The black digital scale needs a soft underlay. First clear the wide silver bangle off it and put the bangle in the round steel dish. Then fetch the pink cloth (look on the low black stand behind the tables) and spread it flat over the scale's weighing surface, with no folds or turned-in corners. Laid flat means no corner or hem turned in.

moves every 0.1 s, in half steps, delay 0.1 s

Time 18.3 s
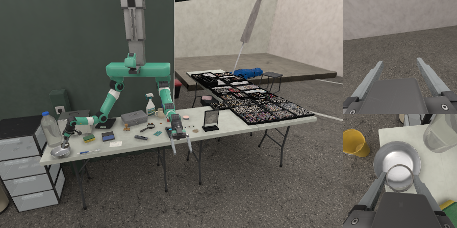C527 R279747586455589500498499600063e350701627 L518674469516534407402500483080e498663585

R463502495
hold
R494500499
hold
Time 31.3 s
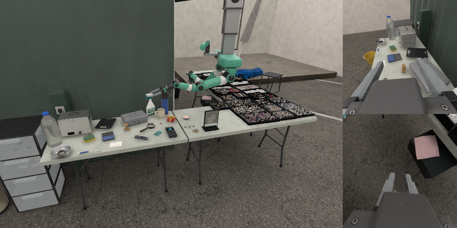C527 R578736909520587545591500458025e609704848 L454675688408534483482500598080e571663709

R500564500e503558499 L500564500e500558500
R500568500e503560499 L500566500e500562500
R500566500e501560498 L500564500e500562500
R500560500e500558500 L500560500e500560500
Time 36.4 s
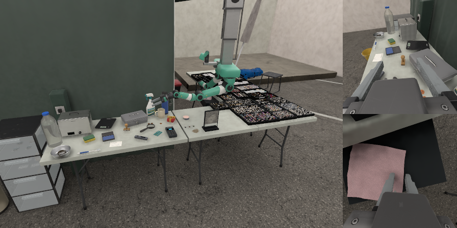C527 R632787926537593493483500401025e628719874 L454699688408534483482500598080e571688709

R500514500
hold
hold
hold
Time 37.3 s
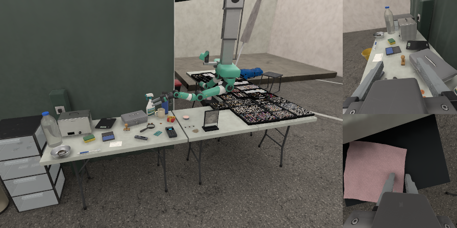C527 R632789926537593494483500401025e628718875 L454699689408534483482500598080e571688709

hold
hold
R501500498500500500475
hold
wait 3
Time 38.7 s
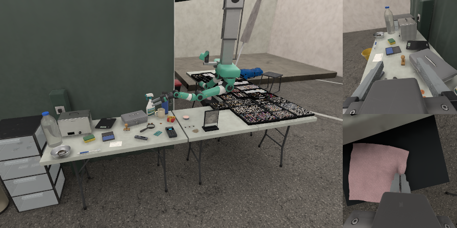C527 R632788926537593494483500401002e628719875 L454699688408534483482500598080e571688709

R505424529
R507410538
R508400543
R508402543
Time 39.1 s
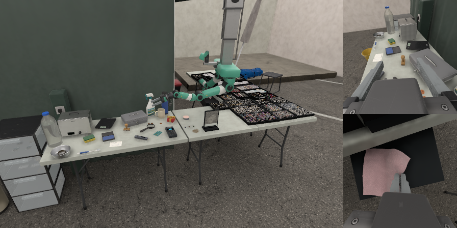C527 R632779929537593494483500401002e628716877 L454699688408534483482500598080e571688709

R506418535
R505440527
R503466514
hold
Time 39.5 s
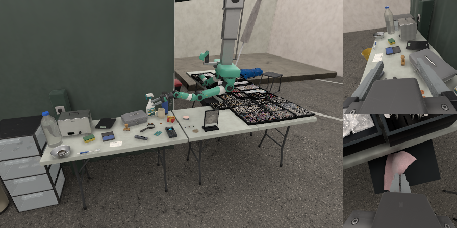C527 R634764936537593494483500401002e627709883 L454699689408534483482500598080e571688709

hold
hold
hold
hold
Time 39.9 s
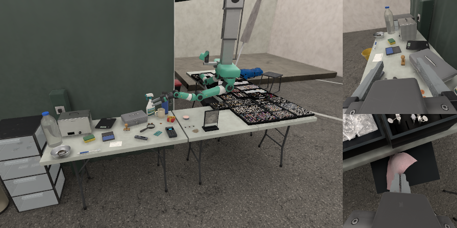C527 R634762936537593494483500401002e627707884 L454699688408534483482500598080e571688709

R499496502 L500496500
R500488500e501484503 L500488500e500488500
R500476500e501472503 L500474500e500474500
R500462500e500458500 L500460500e500458500
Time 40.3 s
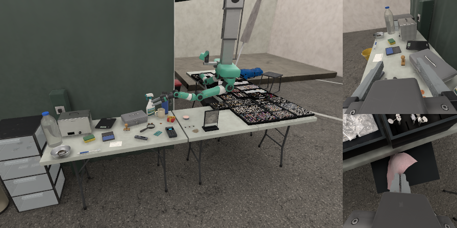C527 R634761936537593494483500401002e627707884 L454698688408534483482500598080e571687709

R500448500e500448500 L500448500e500448500
R500436500e500442500 L500436500e500440500
R500430500e499438502 L500430500e498436499
R500432500e499438502 L500432500e500436500
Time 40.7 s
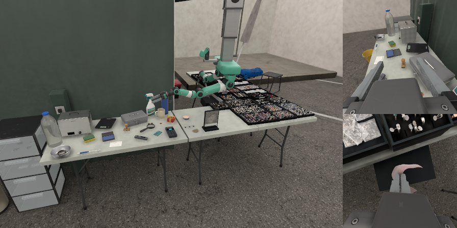C527 R634752936537593494483500401002e627699884 L454689688407534483482500598080e571680709

R500436500e500438500 L500438500e500438500
R500436500e500438500 L500438500e500438500
R500438500e500438500 L500438500e500440500
R500438500e500440500 L500438500e500440500
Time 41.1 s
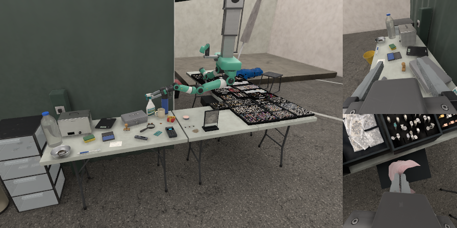C527 R634743936537593494483500401002e627689884 L454680688408534483482500598080e571670709

R500440500e500440500 L500440500e500442500
R500442500e500442500 L500442500e500442500
R500446500e500442500 L500446500e500444500
R500444500e500442500 L500444500e500442500
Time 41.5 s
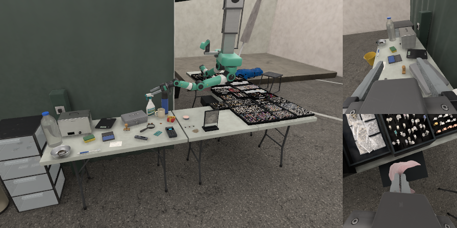C527 R634732936537593494483500401002e627680884 L454669688408534483482500598080e571660709

R500442500e500442500 L500442500e500442500
R500442500e500442500 L500444500e500442500
R500444500e500442500 L500442500e500442500
R500444500e500442500 L500444500e500442500
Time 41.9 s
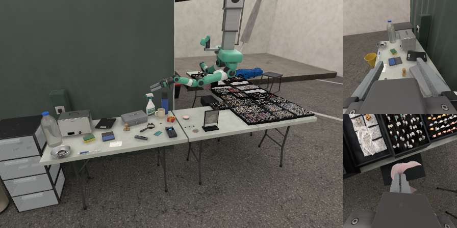C527 R634723936537593494483500401002e627671884 L454660688408534483482500598080e571651709

R500444500e500442500 L500444500e500444500
R500450500e500444500 L500450500e500446500
R500460500e500450500 L500460500e502454501
R500474500e500464500 L500474500e502468501
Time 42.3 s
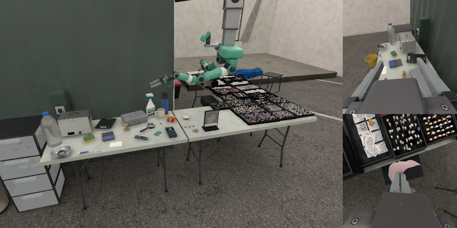C527 R634714936537593494483500401002e627662884 L454652688408534483482500598080e571642709

L500488500
hold
hold
hold
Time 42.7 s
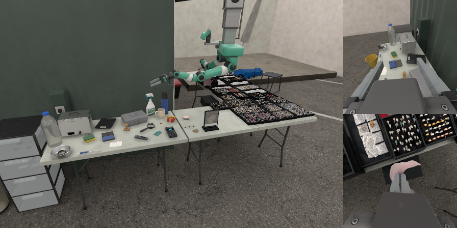C527 R634712936537593494483500401002e627657884 L454650688408534483482500598080e571638709

hold
hold
hold
hold
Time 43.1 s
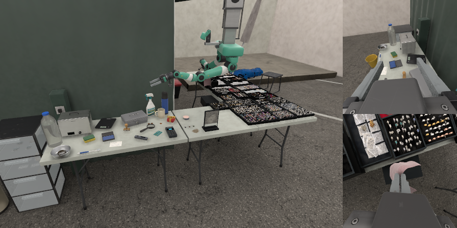C527 R634712936537593494483500401002e627657884 L454650688408534483482500598080e571638709

hold
R509504496500496500500
R521512489500490500500
R544522478500480500500
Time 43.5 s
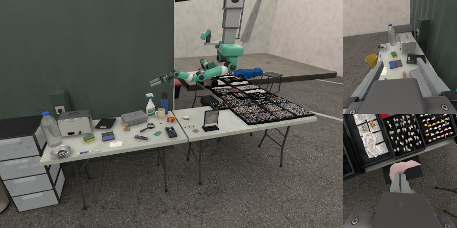C527 R634712936537593494484500401002e627657884 L454649689408534483482500598080e571638709

R565530468499472497500
R582534459499464497500
R593532454500460496500
R596524452500456496500
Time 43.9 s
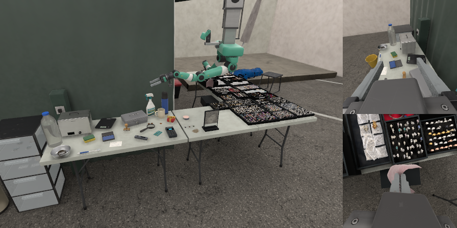C527 R644717932538593500499500400002e632668877 L454649688408534483482500598080e571638709

R600514450500456496500
R600502450500456496500
R599492451499456494500
R595482454499456494500
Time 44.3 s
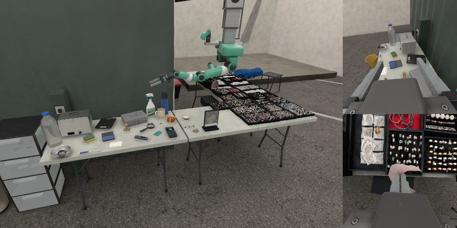C527 R658719925538592509520501402002e641681864 L454649688408534483482500598080e571638709

R587476455499460494500
R570476464500468496500
R550480473500476496500
R528488485
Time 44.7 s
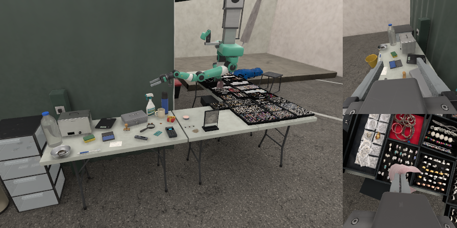C527 R673716917537591518543500410002e647686854 L454649688408534483482500598080e571638709

R513494494
hold
hold
hold
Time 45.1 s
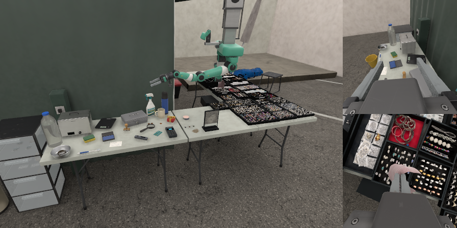C527 R676715916537591520547500412002e648687852 L454649688408534483482500598080e571638709

hold
hold
B502503502
B504508505
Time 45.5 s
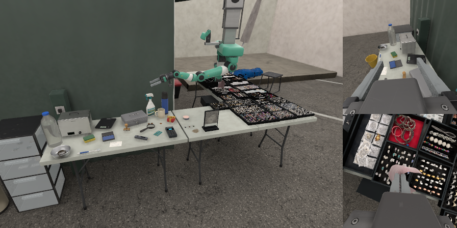C527 R676715916537591520547500412002e648687852 L454649688408534483482500598080e571638709

B508514509
B511519512
B514524515
B516528517
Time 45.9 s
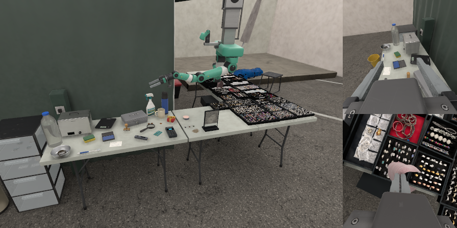C527 R668715911537591521549500413002e644687848 L453649678408534481480500598080e569638703

B519533521
B521538524
B524542527
B526546529
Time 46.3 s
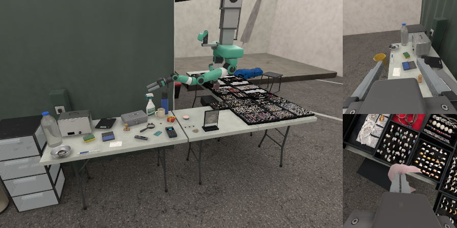C527 R652714899536591523554500416002e632687835 L451649653409534476474500597080e566638686

B528550531
B530554533
B532558536
B533561538
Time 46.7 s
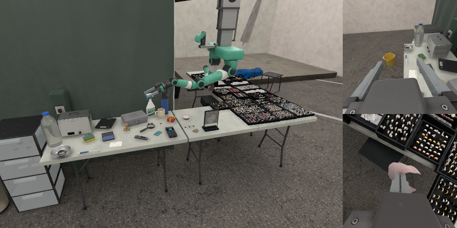C527 R629715878534591526562500421002e615687814 L451649616412534468466500594080e562638661

B534563539
B536565540
B537567542
B537569543
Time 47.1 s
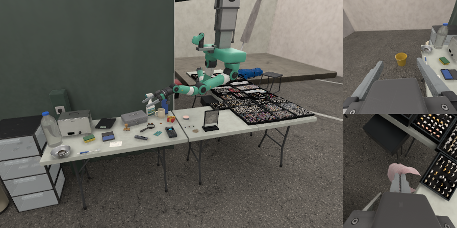C527 R603714851531591529570500428002e597687786 L455650570416534458455500590080e561638627

B537570544
B538571544
B539571544
B539570543
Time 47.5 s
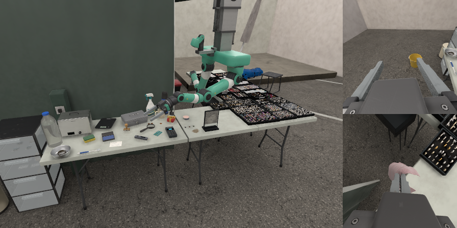C527 R578715817527591533578500438002e580687752 L465649520422534448445500583080e563638590

B538570543
B537569543
B537568543
B536566541
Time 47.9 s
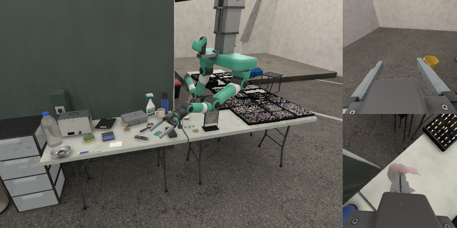C527 R558715781523591536585500447002e567687716 L481649473428534439435500576080e570638554

B535564540
B533561538
B532558537
B531555534
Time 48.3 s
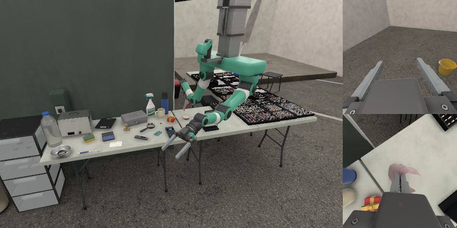C527 R545715750519591538590500456002e560687682 L499649436435534432428500569080e581638521

B529552532
B527548530
B524544528
B522540525
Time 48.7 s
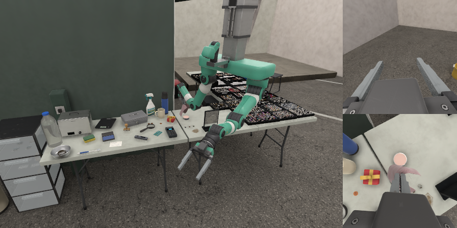C527 R534715716515591540594500465002e556687654 L521649399442534426421500562080e592638495

B520535522
B518530519
B515525516
B512521513
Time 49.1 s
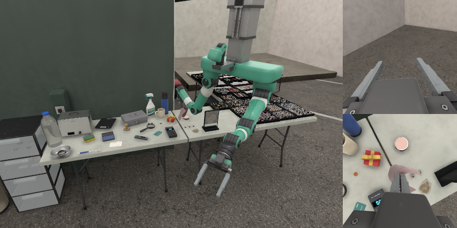C527 R529715696512591540596500471002e555687634 L535649379447534423418500557080e601638478

B508515510
B505510506
hold
B503498503
